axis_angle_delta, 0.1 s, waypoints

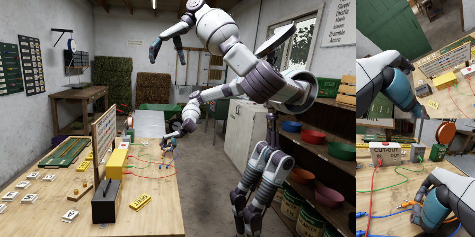R 625 -188 41, 26 25 -93, 68 -73 0, 0, tips 25 46 133, 28 71 136, 9 56 79. L 697 138 655, 0 0 -100, -100 0 0, 119, tips 21 14 152, 30 -130 154, 6 -130 154. Base. Camera 867 1074 643, -23 -94 -26, -97 23 6

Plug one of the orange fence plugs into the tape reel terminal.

right position: 0.1 0.0 0.4; rotation: 0.14 0.99 -0.08 0.1; thumb: 0.3 2.5 -1.6; index: 0.5 -2.5 -1.8; middle: 0.0 0.0 0.0
left position: 0.0 0.0 0.0; rotation: 0.90 0.39 0.19 0.3
